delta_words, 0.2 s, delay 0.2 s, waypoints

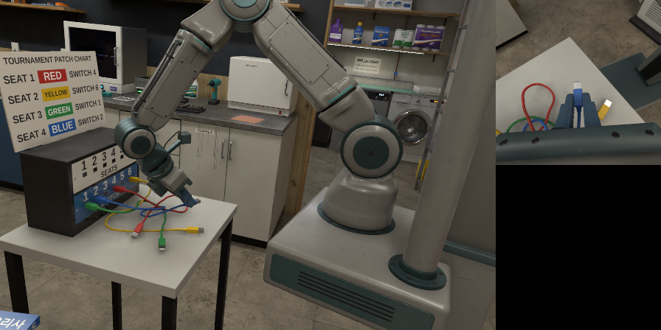R -111 388 805, 45 78 42, 68 0 -73, 13. Base. Camera 453, 3 33 94, 100 -10 0

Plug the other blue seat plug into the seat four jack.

R left 30 up 20 tipaway 1 ccw 31 close 13 B500500500
